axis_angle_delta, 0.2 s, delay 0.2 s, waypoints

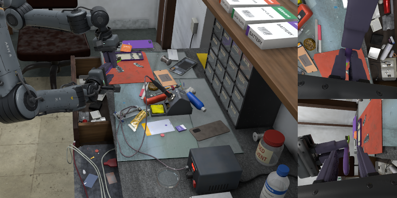R 395 28 113, 47 87 -11, 17 -22 -96, 40. L 414 71 117, 23 -12 -97, -86 43 -26, 13. Base. Camera 273 -1177 902, 19 77 -61, 98 -19 7

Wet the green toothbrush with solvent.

right position: 0.6 1.1 -0.3; rotation: -0.77 0.58 -0.25 0.2
left position: 0.0 0.0 0.0; rotation: 0.79 0.60 0.14 0.5; gripper: 0.0
base: 0.0 0.0 0.0
